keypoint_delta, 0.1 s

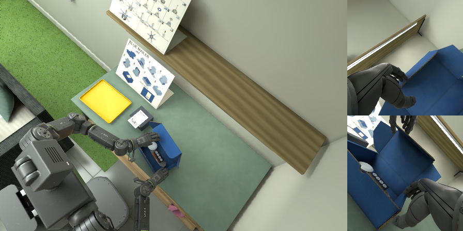R 97 1422 283, 27 92 27, 64 -38 67, 55, tips 12 5 104, 18 73 105, 3 73 105, -10 74 102, -22 74 92. L 48 1293 438, 58 77 26, -70 64 -32, 45, tips 13 -15 104, 18 -70 106, 4 -75 105, -11 -74 102, -23 -76 91. Base. Camera 1505, 11 90 42, 99 -12 0

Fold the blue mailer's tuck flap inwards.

R502496500492502495499502501t500500500i500500500m500500500r500500500l499500500 L484470535494502483478529481t500498498i500503499m500504500r500500500l500500500 B500500500
